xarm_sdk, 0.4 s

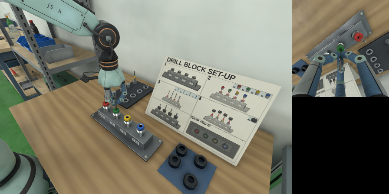R 358 -141 138, -1 0 -100, 91 40 0, 3, tips 0 -9 146, 8 4 147, -10 5 146. Base. Camera 107 -513 481, 62 51 -59, 65 -76 1
arm.set_servo_cartesian([357.9, -141.4, 138.3, -179.8, -0.2, 113.9])
arm.set_gripper_position(20)
arm.move_thumb(0.0, -8.8, 146.2)
arm.move_index(8.2, 4.3, 146.6)
arm.move_middle(-9.5, 5.5, 146.4)
base.move(0.0, 0.0, 0.0)

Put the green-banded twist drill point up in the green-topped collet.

arm.set_servo_cartesian([357.8, -141.4, 127.8, -179.8, -0.2, 113.9])
arm.set_gripper_position(0)
arm.move_thumb(0.0, -2.2, 142.7)
arm.move_index(-0.7, -0.3, 141.6)
arm.move_middle(-0.8, 0.8, 141.4)
base.move(0.1, 0.0, 0.0)
